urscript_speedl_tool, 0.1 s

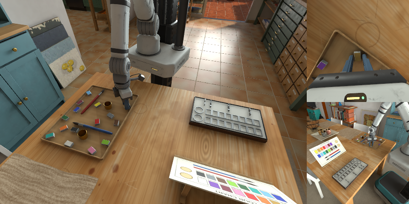R -131 552 545, 0 100 0, 42 0 -91, 28. Camera 574, 1 70 72, 100 -1 0

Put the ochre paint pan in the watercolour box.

speedl(in_tool([0.000, 0.000, 0.000, 0.00, 0.00, 0.00]), a=5)
rq_move(190)
